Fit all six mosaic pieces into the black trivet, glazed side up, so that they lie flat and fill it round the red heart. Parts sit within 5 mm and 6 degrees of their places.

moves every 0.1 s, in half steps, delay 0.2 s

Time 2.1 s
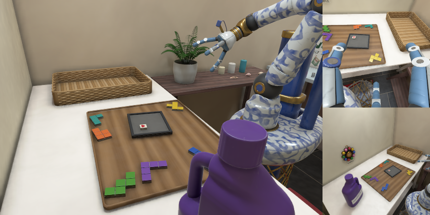C525 R551551500419557486508535594142t500418647i571541647m429541647e630495435

hold
R487504493502496499500t500506500i495497500m505497500
R466512480505490495500t500512500i490494500m510494500
R445518464506484491500t500511500i490494500m510494500
R429524454509480490500t500509499i491495499m509495499
R419528450511476488500t500506500i491495500m509495500
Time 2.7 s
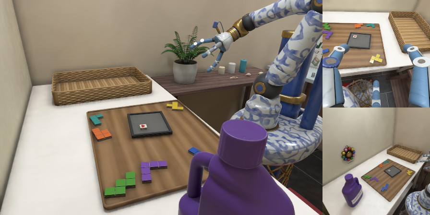C525 R546553497422560483504532595130t500427647i563537647m437537647e630495436

R418530448513474489500t500505500i492495500m508495500
R416530447513474491500t500506500i496498500m504498500
R416530447513476491500t500507500i497498500m503498500e455486543
R416528447514476491500t500501500i493496500m507496500e449488543
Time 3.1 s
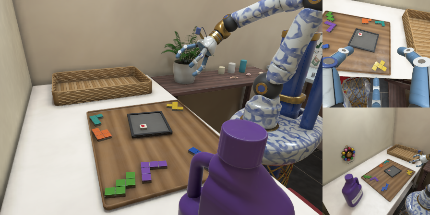C525 R529560485431568475489524596109t500435647i553531647m447531647e626492444

R416528447514474493500t500498500i499499500m501499500e443488550
R416530447514474493500t500502500
R416530447514474493500t500508500i493496500m507496500
R414530445515474495500t500503500i501501500m499501500
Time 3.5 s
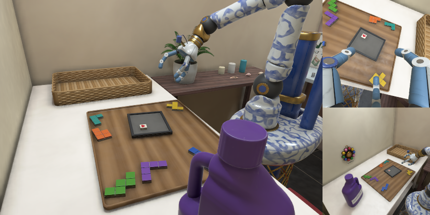C525 R511566473442576470472516595102t500438647i549528647m451528647e615489454

R414530447515476495500
R414530447515476495500
R414532447515474497500
R414532447515474497500
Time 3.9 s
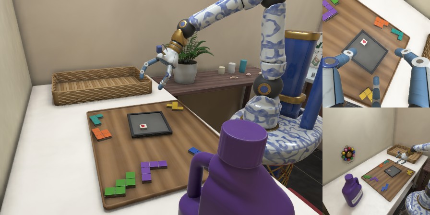C525 R492574461452582469455507589099t500442647i550529647m450529647e599490466

R414532447515476497500
R414534447517476498500
R414536447516476500500
R416536447516476500500
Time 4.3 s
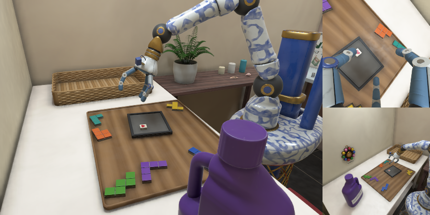C525 R474581449461587471439499579101t500441647i551529647m449529647e578496473

R416536447516476500500
R415540449516476502500
R417542450516476502500
R423542453514478501500
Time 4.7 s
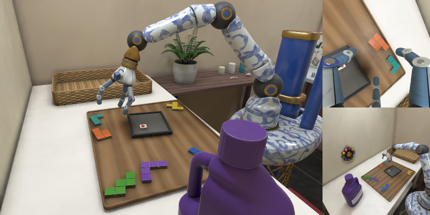C525 R456589437467591475425491566101t500441647i551529647m449529647e557509469

R432542459514482503500
R449540471510486502500
R467532482505492503500
R483522492503496503500
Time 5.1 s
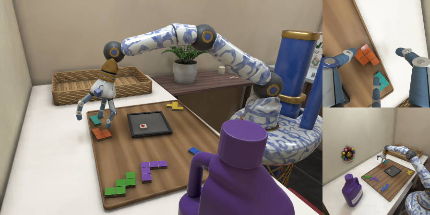C525 R441598427471593480416485552101t500441647i551529647m449529647e540528460

hold
hold
R500498502
hold
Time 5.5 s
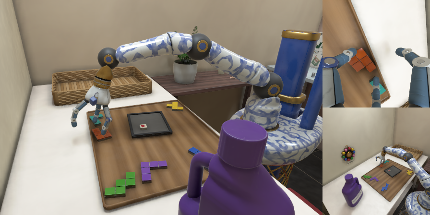C525 R438602426471594481414483549101t500441647i551529647m449529647e535535457

R500504498
R501510494
R502516492500502500500
R501524496
R502524500
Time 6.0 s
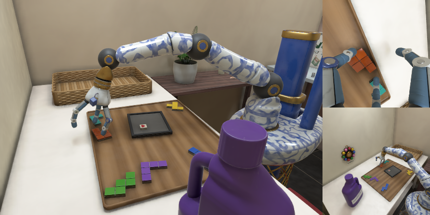C525 R438603425470594481415483549101t500441647i551529647m449529647e535535456

R500520500
R500512500
hold
R502500500
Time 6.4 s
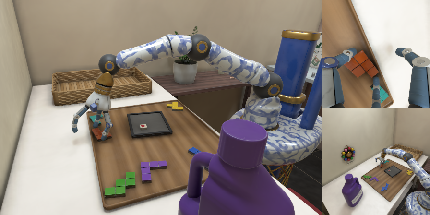C525 R438608425470594481415483550101t500441647i551529647m449529647e535536456

hold
Rt500501500m499500500
Rt500510500m508494500
Rm509493500
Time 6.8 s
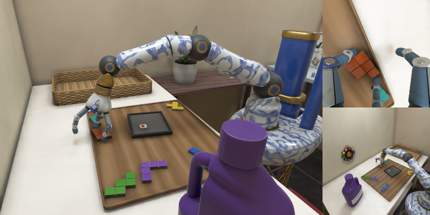C525 R438609425470594481415483550101t500441647i551529647m450530647e535536456

hold
Rt500508499
Rt500512499
Rt500514499
Rt500517498
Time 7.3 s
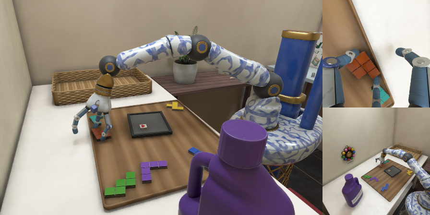C525 R438609425470594481415483550094t500447647i551529647m454528647e535536456

Rt500516498
Rm508492500
hold
hold
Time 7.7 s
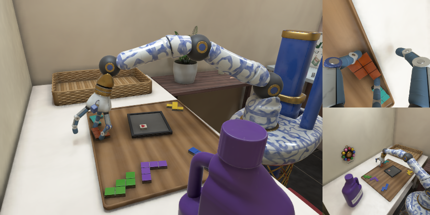C525 R438609425470594481415483550093t500455646i551529647m450532647e535536456

R500492500
R500482500
R500468500
R500462500
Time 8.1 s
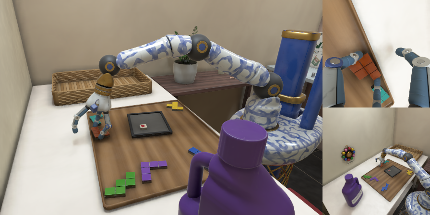C525 R438608425470594481415483550093t500456647i551529647m449533646e535536456

R500474500
hold
hold
hold
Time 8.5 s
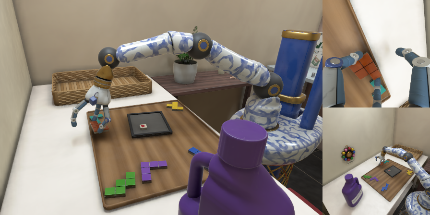C525 R438602425470594481415483550092t500457646i551529647m450533646e536534456

R507492504500490500500e501496515
R514486510500480500500
R523484516500472500500
R527486517500466500500
R528490519500464498500
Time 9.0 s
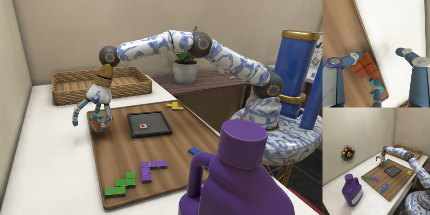C525 R440601426472594479412483544092t500457646i551529647m450533646e536533459

R528492519500464498500
R529494517500464500500
R528494519500464500500
R528494519500462500500
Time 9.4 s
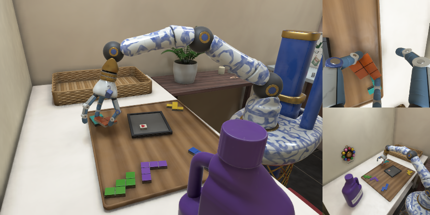C525 R446599429478594473403483519092t500457646i551529647m450533646e539530465

R528494519500462498500
R526494519500464498500
R527496517500464500500
R528498519502464500500
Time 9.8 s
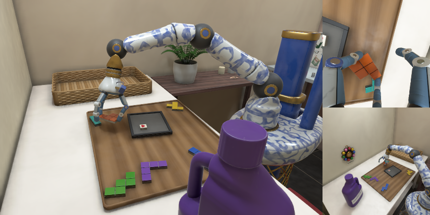C525 R452597433487594468402483491092t500457646i551529647m450533646e540528471

R528496519502464500500
R526496519500464500500
R529496517500462498500
R529498517500462498500
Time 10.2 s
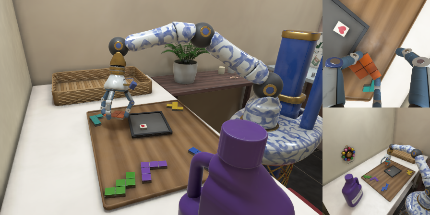C525 R458597438495594467408482464092t500457646i551529647m450533646e541527475

R527498517500464500500
R528498519500464500500
R529498517502464500500
R527498517502464500500e503502515
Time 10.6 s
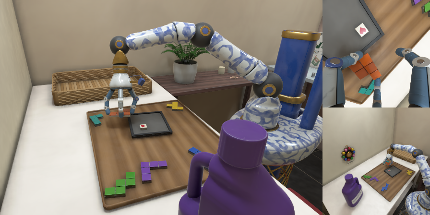C525 R465596441505594467422483440092t500457646i551529647m450533646e542527478

R527498517500464500500
R529500517500464500500
R529498517500462500500
R529498517500462500500
